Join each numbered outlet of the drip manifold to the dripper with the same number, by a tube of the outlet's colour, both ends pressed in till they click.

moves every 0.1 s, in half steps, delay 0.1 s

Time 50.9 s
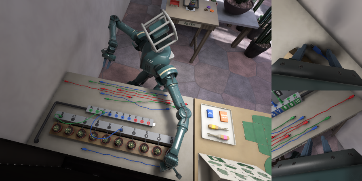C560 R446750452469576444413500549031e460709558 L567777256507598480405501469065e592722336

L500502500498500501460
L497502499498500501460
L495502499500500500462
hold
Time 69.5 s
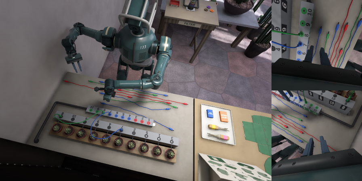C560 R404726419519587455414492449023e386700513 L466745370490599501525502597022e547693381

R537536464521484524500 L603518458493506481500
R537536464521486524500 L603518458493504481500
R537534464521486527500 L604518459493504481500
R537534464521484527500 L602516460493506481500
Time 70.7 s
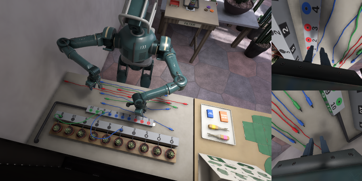C560 R427748397474596498446483418023e384684444 L530756346529595486537503593022e584691380

R536530462521484527500 L601516459492506482500
R536530462522484526500 L601516459493506481500
R538528461521484524500e583502416 L604516459493504481500
R538528461521484524500e591494423 L603514458494504482500
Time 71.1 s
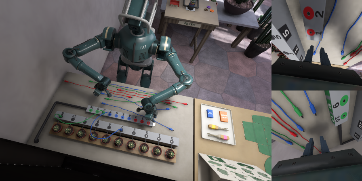C560 R436756388453588510461489409023e404685418 L555760336542588479542502591022e596691384

R537526460520484526500e597506429 L601514459494506482500
R537528460519486524500e597510440 L598514461492506482500
R531526466517488520500e591508453 L585514466493504483500
R524518474513490518500e572510469 L566512475495502487500
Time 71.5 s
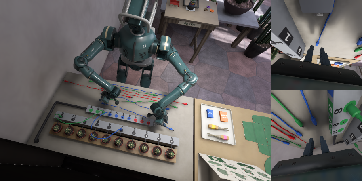C560 R444763380436575516472497404023e425687405 L576763328553581473545500589022e603692387

R514508485508492509500e542502484 L537502485
Re511504496 L511500496499502498500
hold
L498500501
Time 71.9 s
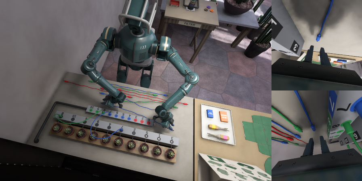C560 R447764377431570517477500403023e430687403 L583764325556578471546500589022e604692388

hold
hold
R497522506 L502522499503498505500
R495544512 L504546500505498509500
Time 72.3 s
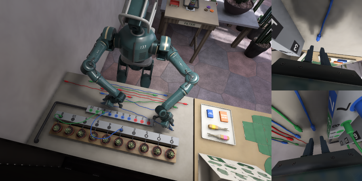C560 R447764377431571517477500403023e430688403 L583764325555578471547500588022e604692388

R496552509 L503554498
R499544503 L500546500
R500532500 L500532500
R500522500 L500522500501500502500
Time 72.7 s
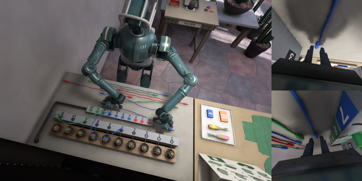C560 R446775379431570517477500403023e431694403 L584775325553581473546500589022e603697387

R500510500 L500510500
R500504500
hold
hold
R500502500500500500478 L500504500500500500478
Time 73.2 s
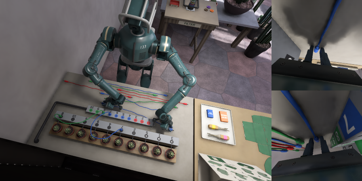C560 R446776379431571517477500403023e431695403 L584776325552581473546500589022e602698387

hold
hold
hold
hold
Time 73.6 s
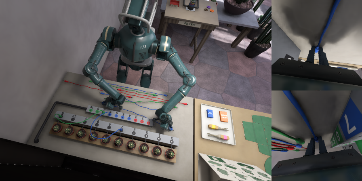C560 R446776379431570517477500403013e431695403 L584776325553581473546500589013e602698387

hold
R501492497497500495500 L496492498501498506500
R502472496492502486500 L495472499502496515500
R506454494487506478500 L494454501504492526500
R507450491485508471500 L490446503505490532500
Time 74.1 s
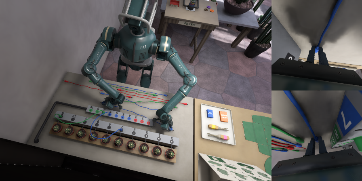C560 R446774378434574515476499403013e428693404 L583774325549584475544501590013e604696388

R505454485483508468500 L489452502505488536500
R507462480482508466500 L488460500506488538500
R506466478482508466500 L490464499508488537500
R506466478483508468500 L490466499507488535500
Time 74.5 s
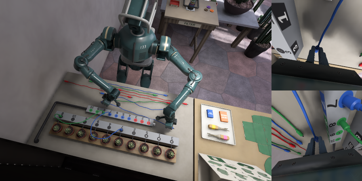C560 R448764375454588509469493405013e416685409 L581764325528594481535508593013e612692393

R506466475483508468500 L488466500505488536500
R506466475483508468500 L488464500505488536500
R506466478482508466500 L488462500506490538500
R506464478484508465500 L487464498506490538500
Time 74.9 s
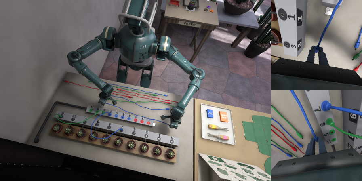C560 R449757370477597499461490408013e406682416 L579756325503599487524512596013e616691396

R507464477482508466500 L487464498505488536500
R511464479483508468500 L485464498505488536500
R514466485483508468500e469500534 L482464497505488536500
R517466490483508468500e470500536 L480464493508488537500
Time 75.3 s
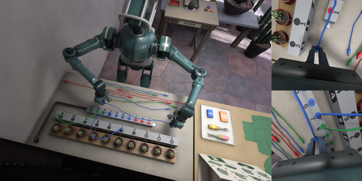C560 R451748365504599487452490413013e396683426 L575747325473596490510514599013e620692400

R522464494482508466500 L475464494508488537500
R525466499482508466500 L472464491505488536500
R530466503482508466500 L471464490505488536500e502504503
R533466508482508466500 L470464488506490538500e498504501
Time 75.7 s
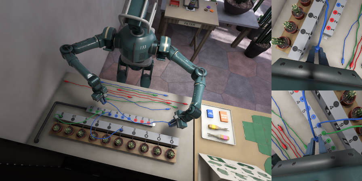C560 R456740364527593473445492417013e389684434 L570740323449585490497510599013e620693400

R536470509483510468500 L464466486505488536500
R538474505483512468500 L460472484504484535500
R546484499484518472500 L450484478505480532500
R554496489486526480500 L440500473502476527500
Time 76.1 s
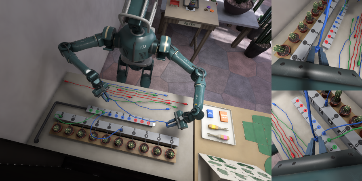C560 R463734366543582461438496422013e386686440 L563733320431572487487505599013e620695400

R562512482490532487500 L432518468501470518500
R565526476495536491500 L430530467499468510500
R563544472496538493500 L428536468499470505500
R558566468495536496500 L431538469500472504500
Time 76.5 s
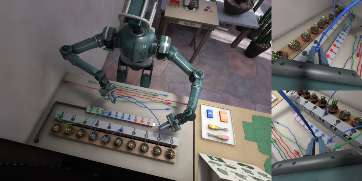C560 R476736363541574446422498438013e390689433 L549736313426561473466501594013e618699398

R548578460495532496500 L436536470500474504500
R537580448496526498500e559558447 L443530474499478503500e471500478
R521562437497518499500e550538459 L454524481499486503500e475496482
R503532431497510499500e537516471 L467516487499492503500e480500486
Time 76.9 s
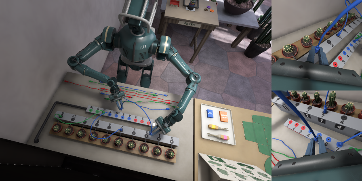C560 R487752354530571436410500457013e403701420 L535744307431559459449500586013e612701394

R494508443 L482510492e485504490
R495500473500502500500
R499498494
L500500500
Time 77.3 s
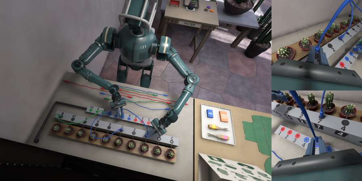C560 R487756343527571435408500462013e408703415 L531746305431558457446499584013e609701391

hold
hold
hold
hold
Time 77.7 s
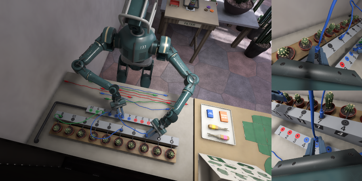C560 R487756343527571435408500462013e408703415 L531747305431558457446500584013e608701391

hold
hold
hold
hold
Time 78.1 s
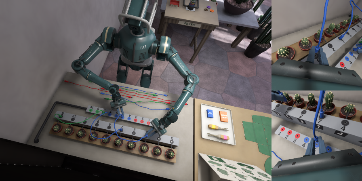C560 R487756343527571435408500462013e408703415 L531747305431558457446500584013e608701391

hold
hold
hold
hold
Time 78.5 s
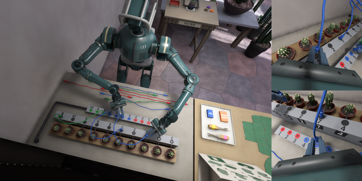C560 R487756343527571435408500462013e408703415 L531747305431558457446500584013e608701391

hold
hold
hold
hold
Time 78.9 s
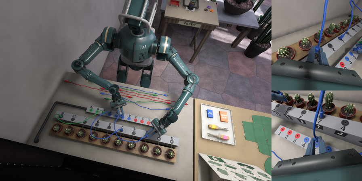C560 R487756343527571435408500462013e408703415 L531746305431558457446500584013e608701391

hold
hold
R505508509 L503506510
R510514517 L506514518498500501500
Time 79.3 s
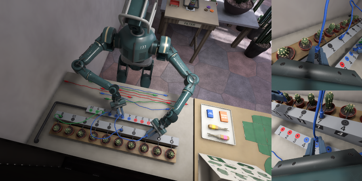C560 R487756343527571435407500462013e408703415 L531747305431558457446500584013e609701392

R509518515 L505518513
R503518505 L502518503
R500520500 L500518500
R499520498 L500522500
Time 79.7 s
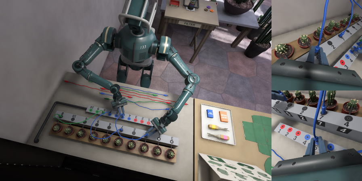C560 R488760346527571435408500462013e409706416 L531750307431558456446500584013e610703393

R498528501503500501500 L500530500501500497500
R499538503505500501500 L501542502503500494500
R498550504509500504500 L504556502507500491500
R498556504514500504500 L505566501508500490500
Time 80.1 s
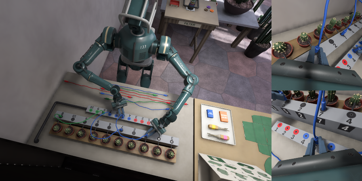C560 R489764346527571435408500462013e410708416 L531754307432558455446501584013e609705392

R498554504 L506568503509500488500
hold
L505558504510502489500
hold
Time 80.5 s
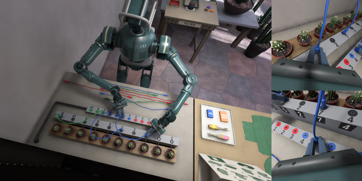C560 R489765346527571435408500462013e410709416 L531755307432558455446501584013e608706392

hold
hold
hold
R498532504509500504500 L504538502506502494500
R498516501504500502500e499494498 L503518501503502498500
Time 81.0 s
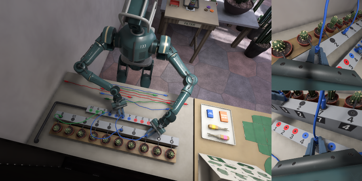C560 R489765346527571435408500462013e409709416 L531755307432558455446501584013e609706392

R498506501503500501500 L503506501503502501500
R500500500500500500500 L500498500
R500498500 L500496500
hold
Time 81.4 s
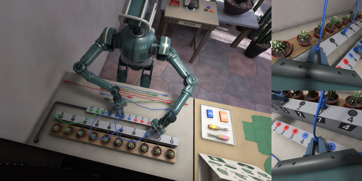C560 R488765346527571435408500462013e409708416 L531755307431558456446500584013e609706393

hold
hold
hold
L500498500
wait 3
R500498500500500500510 L500498500500500500510
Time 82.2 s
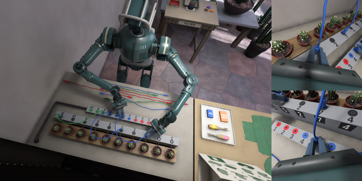C560 R489765346527571435408500462013e409708416 L531755307431559457447500585013e609706393

R500498500500500500509 L500498500500500500509
hold
hold
R498502501 L501504502
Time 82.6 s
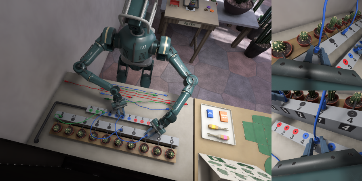C560 R489764346527571435408500462022e409708416 L531754307431558457446500584022e609705393

R495488512 L512490509
R491470524501500502500 L526472517499500498500
R487462529507496508500 L532454523500504488500
R482466529514492515500 L530448527503508477500
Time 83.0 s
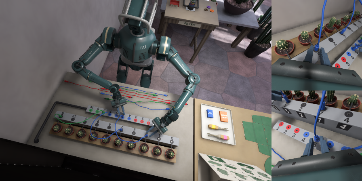C560 R487760349527572435408499461022e407706417 L535751310432559457447501585022e612704394

R481472527519488521500 L527444526503512470500
R482474525521486524500 L528444528503512466500
R485472525521484524500e507442489 L530448531504512463500
R483472526521484524500 L534456533504512463500
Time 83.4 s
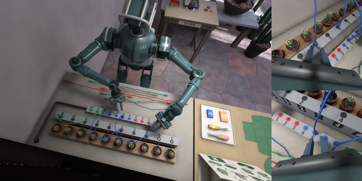C560 R483753355519584450414490451022e406693416 L542737316446576464456511589022e616690396

R480474526521484524500 L539470538505514465500
R480476526521486524500 L544482543505514465500
R480482526521486524500 L550494549505512465500e517472518
R481488527521486524500 L552500553505512465500e519474521
